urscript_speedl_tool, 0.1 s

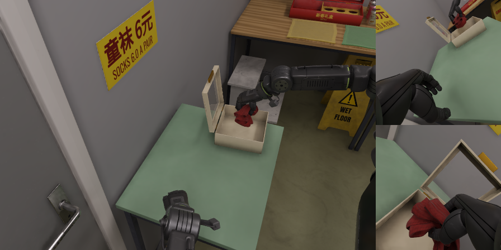R 190 714 813, -5 100 2, -95 -5 30, 9, tips 12 23 105, 18 45 106, 3 43 106, -11 39 103, -23 40 92. L -36 728 424, -3 98 18, 16 18 -97, 37, tips 12 -15 105, 18 -64 105, 3 -64 105, -11 -65 102, -23 -66 91. Base. Camera 819, -2 68 73, 100 3 0

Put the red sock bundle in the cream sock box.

speedl(in_tool([0.004, 0.007, 0.110, 0.00, 0.00, 0.00]), a=5) # right
rq_move(255) # right
set_thumb([0.000, 0.000, 0.000]) # right
set_index([0.000, 0.000, 0.000]) # right
set_middle([0.000, 0.000, 0.000]) # right
set_ring([0.000, 0.000, 0.000]) # right
set_little([0.000, 0.000, 0.000]) # right
speedl(in_tool([0.000, 0.000, 0.000, 0.00, 0.00, 0.00]), a=5) # left
rq_move(139) # left
set_thumb([0.000, 0.000, 0.000]) # left
set_index([0.000, 0.000, 0.000]) # left
set_middle([0.000, 0.000, 0.000]) # left
set_ring([0.000, 0.000, 0.000]) # left
set_little([0.000, 0.000, 0.000]) # left
set_base([0.000, 0.000, 0.00])
